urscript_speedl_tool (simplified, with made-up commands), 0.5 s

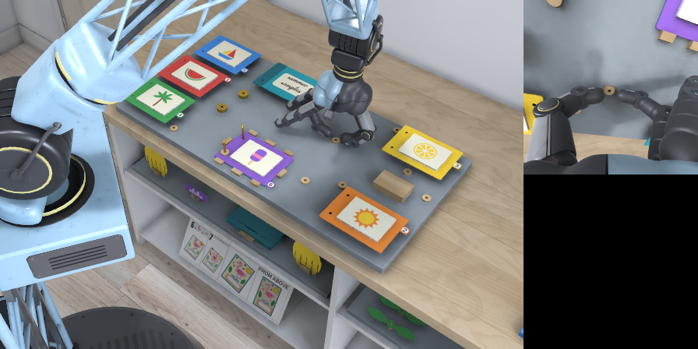R 157 944 1010, -5 100 2, -88 -6 47, 20, tips 0 -23 158, 30 122 159, 0 20 160, -30 125 157. Camera 973, 0 72 69, 100 0 0

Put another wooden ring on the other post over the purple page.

speedl(in_tool([0.000, -0.001, 0.011, 0.00, 0.00, 0.00]), a=5)
rq_move(245)
set_thumb([0.000, 0.005, -0.002])
set_index([0.000, 0.000, 0.000])
set_middle([0.000, -0.011, 0.000])
set_ring([0.000, 0.000, 0.000])
